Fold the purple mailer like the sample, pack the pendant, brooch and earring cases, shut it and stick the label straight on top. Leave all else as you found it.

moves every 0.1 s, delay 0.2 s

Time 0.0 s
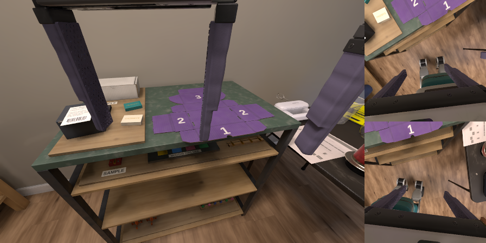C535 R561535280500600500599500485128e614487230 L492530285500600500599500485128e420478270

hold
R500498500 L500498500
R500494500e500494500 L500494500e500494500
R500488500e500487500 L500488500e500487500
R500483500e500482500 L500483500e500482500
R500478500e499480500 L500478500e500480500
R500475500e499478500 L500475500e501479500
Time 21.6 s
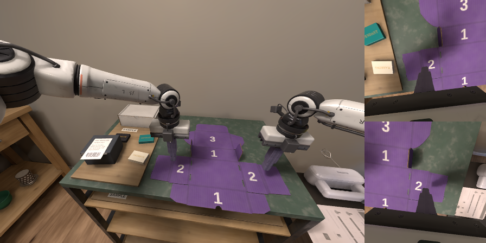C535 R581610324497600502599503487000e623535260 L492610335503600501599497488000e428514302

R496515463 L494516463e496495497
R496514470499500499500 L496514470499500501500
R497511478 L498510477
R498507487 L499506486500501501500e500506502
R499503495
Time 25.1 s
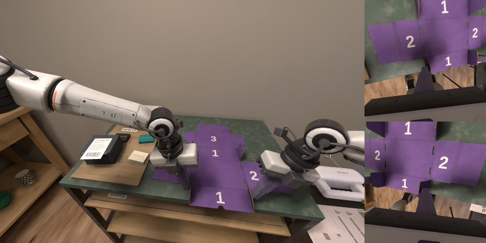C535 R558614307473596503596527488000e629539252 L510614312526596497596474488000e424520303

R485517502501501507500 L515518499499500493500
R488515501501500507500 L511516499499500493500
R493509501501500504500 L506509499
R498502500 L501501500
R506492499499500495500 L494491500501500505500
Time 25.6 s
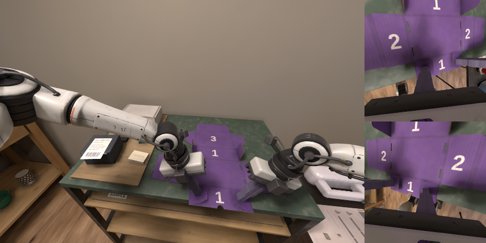C535 R551621308464593505592537488000e628543253 L517622312537593495592463489000e425527305

R515483498498500489500 L485482502501500511500
R521478498499500486500 L478477503502500515500
R526478497498500485500 L475478503502500515500
R528481496498500486500 L474481503502500514500e506477494
R528485498498500488500 L472484505501500512500e501481494
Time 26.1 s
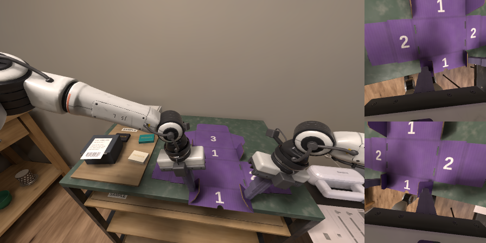C535 R560613306482598503597518487000e627537255 L508613313518598498598482488000e427518303

R535492505499500492500 L467492514501500508500e489491494
R543499513499500496500 L461500523500500504500e477500494
R546502517499500497500 L459502528500500503500e473504494
R546503517 L460503529
R544507519500500497500 L462507530500500502500
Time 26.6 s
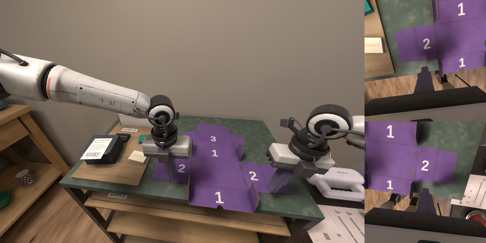C535 R580609310495600500599505487000e629534251 L489609322505600499599495488000e420514300

R541511522 L465511532501500503500
R535515524500500497500e496501507 L471515532501500503500
R529516523e494503511 L478516529500500502500
R521513519501500498500e494504511 L484513523500500502500
R515510513 L489510516
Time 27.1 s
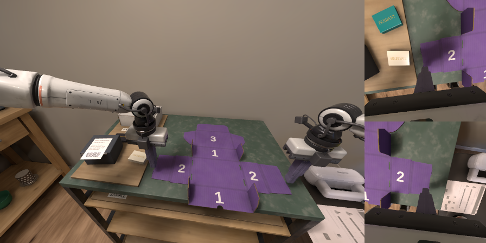C535 R601616322499600500599501487000e628537253 L472616338501600499599499488000e413521300

R508505507 L495505508
L499501503
R499499500500500499500
hold
hold
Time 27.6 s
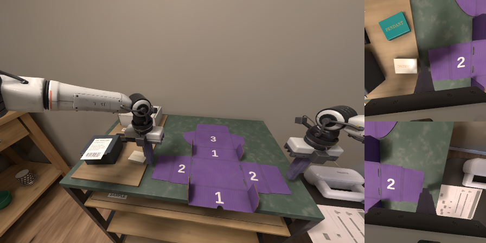C535 R605618326500600500599500487000e627538255 L469618343500600499599500488000e413523301

R502510502 L503510500
R503519503 L505519500
R503517502 L504517500
R500508501 L503508500
R497503500 L504503500
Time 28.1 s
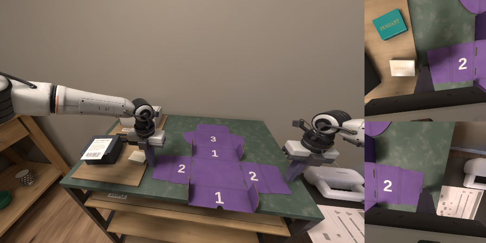C535 R606624327500600500599500487000e626540256 L470624342500600499599500487000e415526302

R494500500 L505501499
R495497500 L505497499
R496492501 L503491499
R495483501 L505483500
R494477500 L506477500e501487497
